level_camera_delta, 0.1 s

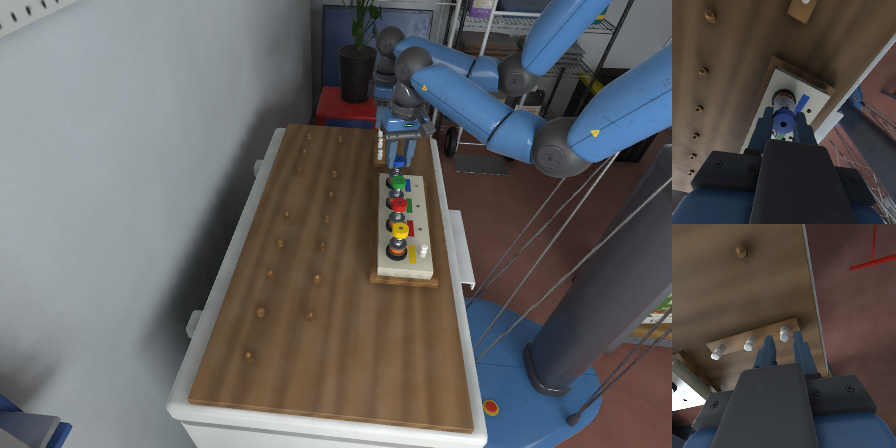R 147 574 1051, 0 100 0, 21 0 98, 27. L 161 531 785, 0 100 0, 98 0 18, 31. Base. Camera 654, 2 69 73, 100 -2 0

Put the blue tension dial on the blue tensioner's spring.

R500500500 L499502499499555500490 B500500500
